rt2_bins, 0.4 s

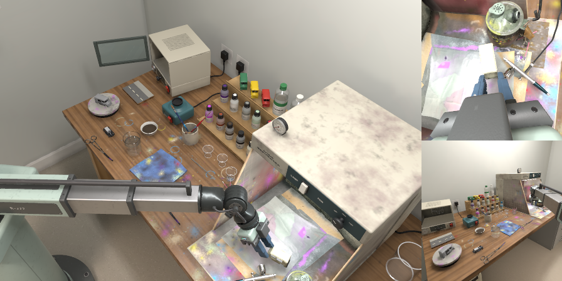R 992 -14 867, 49 -23 -84, -42 -91 0, 27. Camera 872 -554 1957, -7 66 -74, 99 11 0

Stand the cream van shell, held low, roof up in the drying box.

0 118 128 133 128 128 132 191
